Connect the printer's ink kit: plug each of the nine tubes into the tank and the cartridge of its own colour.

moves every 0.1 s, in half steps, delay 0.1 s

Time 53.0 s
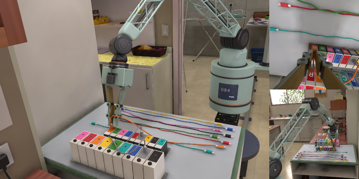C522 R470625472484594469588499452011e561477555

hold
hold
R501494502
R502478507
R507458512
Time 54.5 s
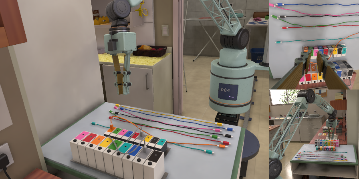C522 R483591481499597476578486439020e572460563

R572512468513520464500
R572516466511520466500
R570518468511522466500
R574516467511522466500
R572516466511520466500
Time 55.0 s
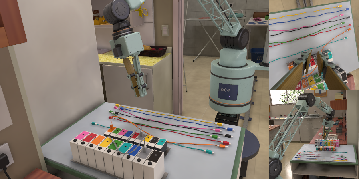C522 R504592473524596486557474422020e569469554

R572518466511520464500
R570518466511522464500
R570516466511522464500
R572514466511520466500
R570516466509520465500
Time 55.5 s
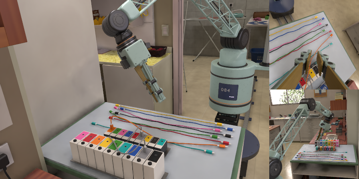C522 R522595464547587489532471410020e566479546

R572518466509522465500
R570522468511522466500
R570524468511522466500
R565530469511522466500
R563534470509522465500
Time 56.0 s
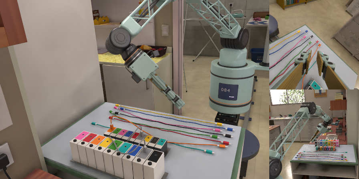C522 R541600456567573486507475403020e563488540

R563540470509522465500
R561544472511522466500
R556548473511522466500
R552554474510524467500
R551560476510522467500
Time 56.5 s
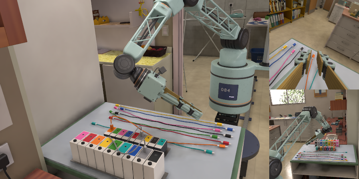C522 R555609449581555479484485402020e560500534

R553564476509520471500
R551566476508516477500
R547558479503510486500
R537550483
R528538488500502500500
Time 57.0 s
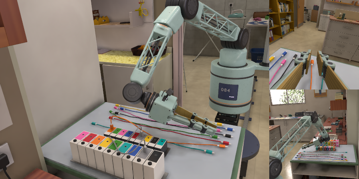C522 R570625442588536468466499406020e557513528

R519526490
R510512494
hold
hold
hold
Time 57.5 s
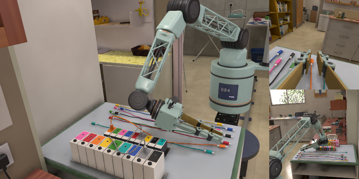C522 R574631440587536467465499406020e558516525

R506510501500498498500
R510522500
R510530500499498498500
R506526501499498498500
R502524500
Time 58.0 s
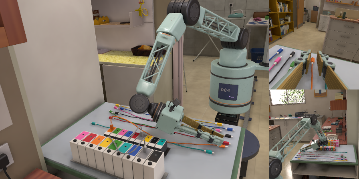C522 R575634440588535468466500406020e558519524

R502518500
R502510507
R503504511
R502500509
R501500504
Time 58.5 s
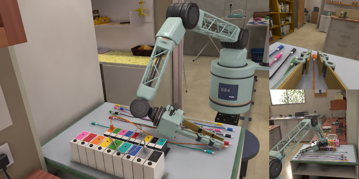C522 R576639442589534469467499406020e557522524

hold
hold
hold
hold
R502500499500496500500
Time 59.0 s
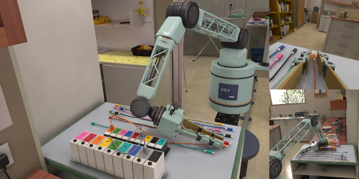C522 R576639442589535469467500406020e557521524

R504500499500492500500
hold
hold
hold
hold
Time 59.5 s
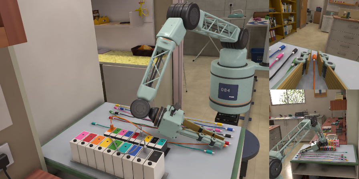C522 R577639442590535472470500404020e558523523

R500500500500500500480
hold
hold
hold
hold
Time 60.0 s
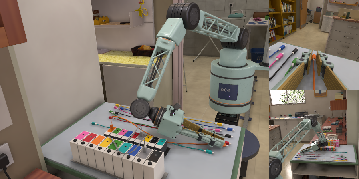C522 R577639442590535472470500404014e558523523

hold
R500506500
R500512500
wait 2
R500496498
R500474498
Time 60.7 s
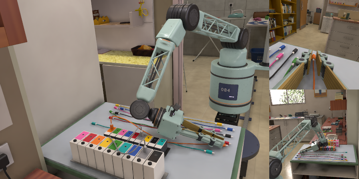C522 R577639442590533472470499404014e557524523

R500444500499498504500
R500424502499496506500
R498410501495490513500
R494404500493484521500
R480408499491478529500
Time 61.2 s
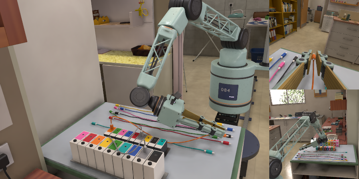C522 R577624442589538473472496404014e561510526

R466422498488478530500
R450438496488478530500
R437450497489478528500
R425464496488478530500
R419476496486480530500
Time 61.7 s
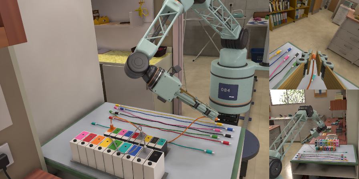C522 R568606442581557484492483402014e569495529

R417482496486480530500
R417486496488480530500
R417486496488480532500
R417486496487480534500
R417484496485480533500
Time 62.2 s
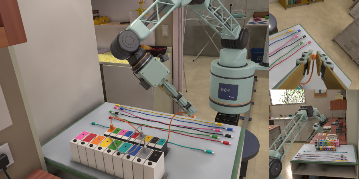C522 R547600441566575491516474405014e567496529

R417484496488480532500
R417484496488480532500
R415486495487480534500
R415486495487480534500
R415484495487480534500
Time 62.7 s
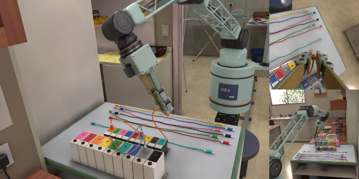C522 R523595440543590491544471415014e567495530

R415484495487480534500
R415484495485482533500
R414486497485482535500
R414486497485480535500
R415484495487480536500
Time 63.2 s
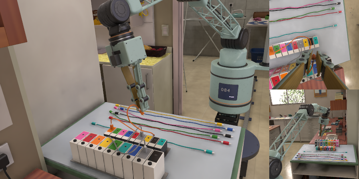C522 R500590439519597486566477428014e567492533

R415484495487480534500
R415486495487480534500
R413490495485480533500
R408504496485482533500
R406524495486484530500
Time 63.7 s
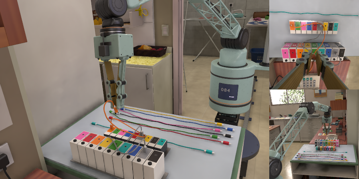C522 R480586437498598478581489443014e566487538

R427554496491490520500
R453580497495496513500
R478586499
R491576502
R500558502
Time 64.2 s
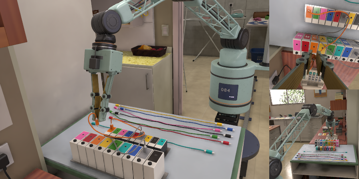C522 R462599436484594470588500452014e561492539

R502544500
R502526500
hold
hold
hold
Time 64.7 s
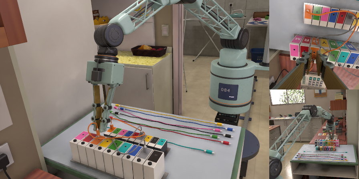C522 R462609436483594470588500452014e560495538

hold
R500502500
R500506500498500500500
R500514500496500499500
R500516502
R500516502498500500500
R500518500500500498500
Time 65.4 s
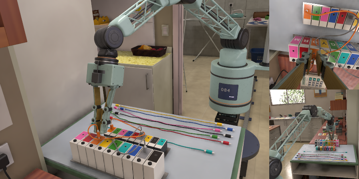C522 R462611436484593468588499452014e560495538

R500524498
R500530498
R500532498505500497500
R499538498
R500532500
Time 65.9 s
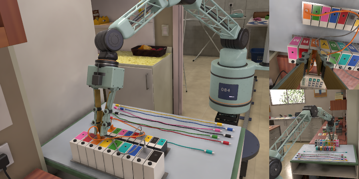C522 R462613436484593467588498452015e559496538

R500516500502500499500
R502500500500500498500
R501496502
hold
hold
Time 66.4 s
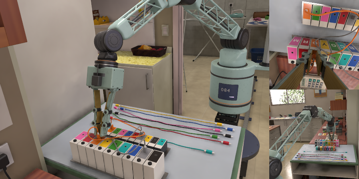C522 R462613436484593467588498452014e559496538

R502496500502500500510
R502496500502500500506
hold
hold
R501490502
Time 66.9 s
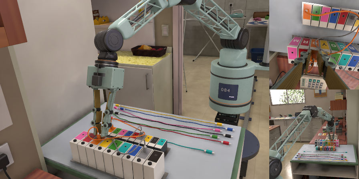C522 R462613436484593468588499452024e559496538

R504476509
R506454516
R509438523
R510430535502498500500
R506424551508494502500
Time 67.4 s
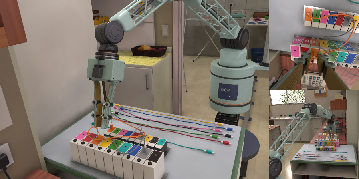C522 R463605439484593468588499452021e561489541

R500438558518486502500
R495464552526480504500
R491488545531478508500
R489498543533476508500
R488502540533476508500
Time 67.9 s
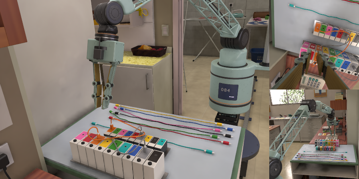C522 R463591453483596479593509464021e564482545

R486508540533478508500
R486512538533478510500
R485514537534476511500
R484516539534476511500
R485518537533476510500
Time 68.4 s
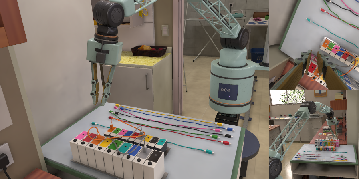C522 R460593463477597501597523489021e564487540

R485516537533478510500
R485518537533478510500
R485520535534478511500
R485520537534476513500
R485524533532476512500
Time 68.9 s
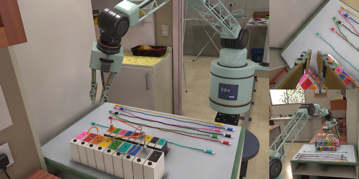C522 R456597473467592521594530517021e566491535

R487524534533476510500
R488526532533476510500
R486526532533476510500
R486528530533476510500
R487532528533476510500
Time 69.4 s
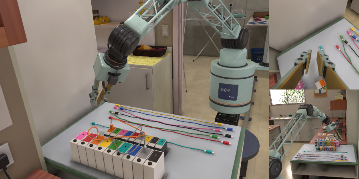C522 R452602481455582535586530542021e568492531

R489534526532476512500
R490532524530476512500
R490534522531476510500
R490536522531478510500
R493538521531478510500
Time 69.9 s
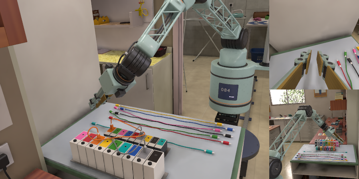C522 R449610489438565544570520569021e570496527

R493538519531476510500
R493538519531476510500
R491540518529478509500
R491542518523484508500
R491550520515490506500
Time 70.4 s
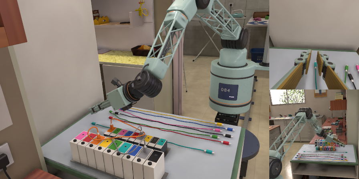C522 R447619494425549545554506584021e569502523

R493550521507494504500
R494540517
R497524512
R499514506
hold
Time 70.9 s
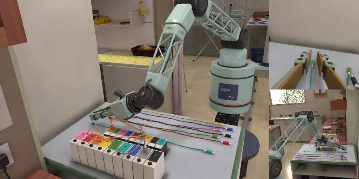C522 R445630499420542543547500588021e566509522

hold
hold
R499510498
R499522498502500500500
R499530498
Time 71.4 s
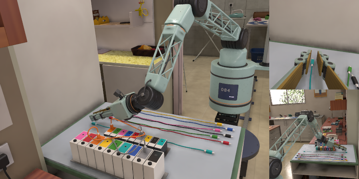C522 R445632499420542543548500588021e566510522

R500528498501502502500
R500522500
R500518500
R500508500
hold
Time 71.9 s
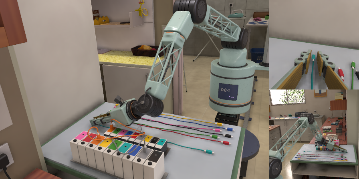C522 R444638499420541545549500587021e564516520

hold
hold
R500500500500500500480
hold
hold
hold
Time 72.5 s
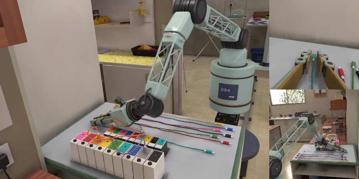C522 R444639499420541544548500587014e564516519

hold
hold
R500498500
R500482500
R500462500
R500438500496502499500
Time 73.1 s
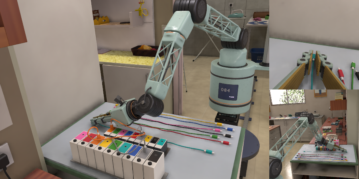C522 R444638499420540544548500588010e564515520

R500424500491506496500
R502420499481514493500
R503422495473520491500
R507428487469524490500
R511436482469524490500
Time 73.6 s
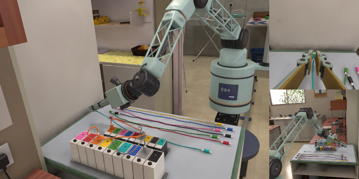C522 R445617498427550545557510581010e568500525

R515444473469522490500
R519450466469522490500
R523458456469522490500
R527468451469522490500
R529474450469522492500
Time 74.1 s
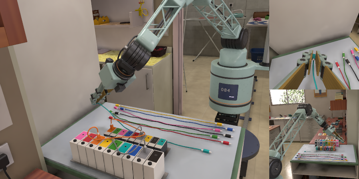C522 R450604489441569542574525562010e571491530

R530480446469522492500
R530484446467522490500
R532486444467524490500
R532484446467522490500
R532484444467522490500
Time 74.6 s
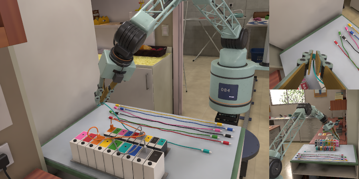C522 R459599475455583532587533537010e572490530

R532484446467522490500
R531484444467522490500
R531486444466522489500
R530486446466522489500
R532484446466522489500
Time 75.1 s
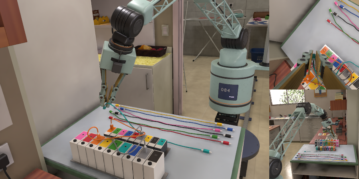C522 R467594460467593515594532509010e573487531

R532482446467522490500
R532484446467522490500
R532486446466522489500
R532484446466522489500
R532482446466522489500
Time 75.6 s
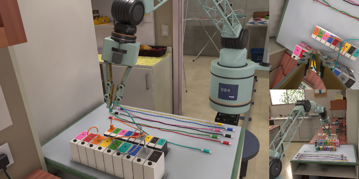C522 R475590447474597496596525484010e575482534

R530486446466522489500
R531490444466522489500
R535500441466522489500
R536518439469520490500
R531552448477516494500
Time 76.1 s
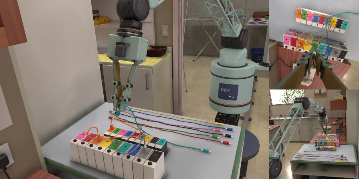C522 R484586431479594473591508460010e578475537

R521578464484508496500
R513586481
R505578495496500499500
R503562503
R500546502
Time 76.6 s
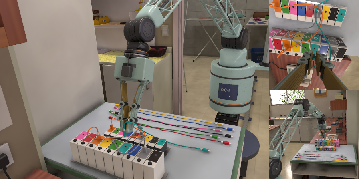C522 R488603423480591464588500452010e578479534

R499528496
R496514491
R496506493
hold
R500500500
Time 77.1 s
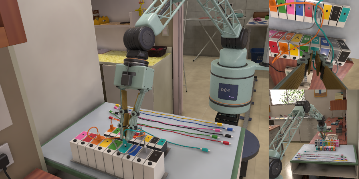C522 R488610422480591464588500452010e576483532

hold
hold
hold
hold
hold
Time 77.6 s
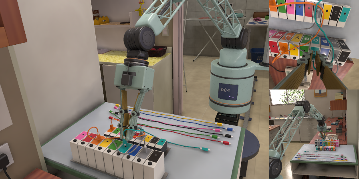C522 R488610422480591464588500452010e576483532

hold
hold
hold
hold
hold
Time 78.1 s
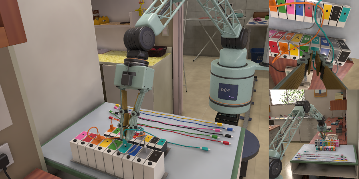C522 R488610422480591464588500452010e576483532

R502504500
R501508502498500500500
R501514502
R500516502498500500500
R500518498
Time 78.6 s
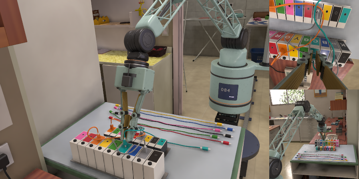C522 R488611422480591463588500452010e576483532

R500526498502500499500
R499534498505500497500
R499538498
R499538498
hold
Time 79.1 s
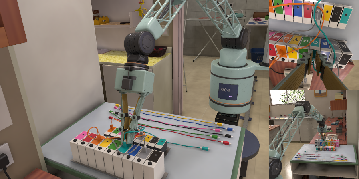C522 R488614422480591462588499452010e575484532

R499518498
R500502498502500499500
R500498500
hold
hold
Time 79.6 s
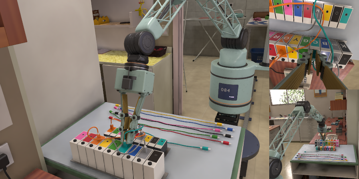C522 R488614422481591462588499452010e575484532

hold
hold
R500496500
hold
hold
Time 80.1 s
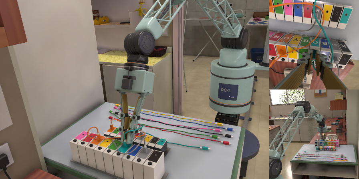C522 R488614422481591463588499452010e575484532

hold
hold
hold
hold
R500496500500500500510
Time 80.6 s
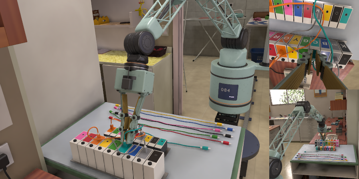C522 R488614422481591463588499452010e575484532

hold
hold
hold
R502502500
R504486507
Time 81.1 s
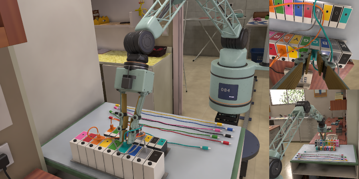C522 R488613422481591463588499452020e575484532

R507466514
R513444522
R520434528500502498500
R533426535503504495500
R544426538505508487500
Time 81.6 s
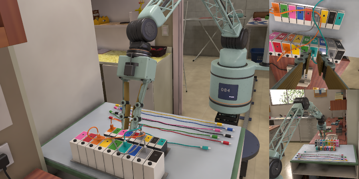C522 R492601427481591462587499451020e579475537

R548446531508514477500
R546470522510520469500
R546492514513522466500
R547498512513520466500
R548504508512520468500
